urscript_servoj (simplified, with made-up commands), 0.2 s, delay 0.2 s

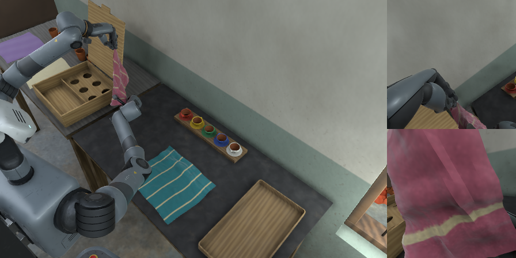R joints 60 -2 -55 50 30 -32 83, 695 238 857, 1 72 -70, 100 -2 0, 40, tips 17 18 123, 26 75 125, 6 74 125, -15 75 121. L joints 69 67 -35 97 67 -69 29, 699 235 1197, 29 -7 -95, -92 24 -30, 0, tips 14 -40 124, 23 -47 124, 6 -48 125, -13 -47 121. Torso joints 599. Base. Camera -137 -661 1945, 59 35 -73, 52 -86 0
right: servoj([1.0502, -0.0291, -0.9657, 0.8641, 0.5151, -0.5521, 1.4568])
right: rq_move(149)
right: set_thumb([0.017, 0.018, 0.123])
right: set_index([0.026, 0.075, 0.125])
right: set_middle([0.006, 0.074, 0.125])
right: set_ring([-0.015, 0.075, 0.121])
left: servoj([1.2019, 1.1653, -0.6190, 1.6899, 1.1734, -1.2093, 0.5031])
left: rq_move(255)
left: set_thumb([0.014, -0.040, 0.124])
left: set_index([0.023, -0.047, 0.124])
left: set_middle([0.006, -0.048, 0.125])
left: set_ring([-0.013, -0.047, 0.121])
set_torso([0.599])
set_base([0.000, 0.000, 0.0000])

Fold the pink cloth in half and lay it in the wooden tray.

right: servoj([1.0481, -0.0271, -0.9654, 0.8693, 0.5121, -0.5540, 1.4588])
right: rq_move(186)
right: set_thumb([0.017, 0.024, 0.124])
right: set_index([0.025, 0.065, 0.125])
right: set_middle([0.006, 0.066, 0.125])
right: set_ring([-0.015, 0.067, 0.121])
left: servoj([1.2037, 1.1664, -0.6175, 1.6916, 1.1746, -1.2118, 0.5046])
left: set_thumb([0.020, -0.064, 0.114])
left: set_index([0.023, -0.036, 0.119])
left: set_middle([0.006, -0.040, 0.121])
